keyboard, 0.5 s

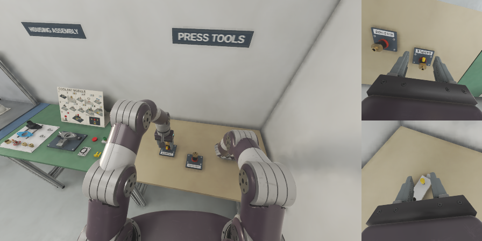R 364 767 497, 67 65 37, 49 -1 -87, 42. L -87 666 472, 1 100 1, -98 0 18, 60. Base. Camera 868, 0 70 72, 100 0 0

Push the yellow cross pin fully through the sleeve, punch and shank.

R> d14 f33 w11
